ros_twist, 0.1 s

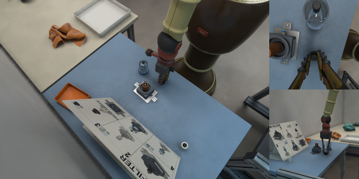R 520 18 27, -1 0 -100, -97 -26 1, 20. Base. Camera 847 224 717, -25 -35 -90, -72 69 -6

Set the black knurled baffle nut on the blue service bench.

twist: {linear: {x: 0.000, y: 0.000, z: 0.000}, angular: {x: 0.02, y: -0.03, z: 0.00}}
gripper: {position: 0.046}
cmd_vel: {linear: {x: 0.000, y: 0.000}, angular: {z: 0.00}}
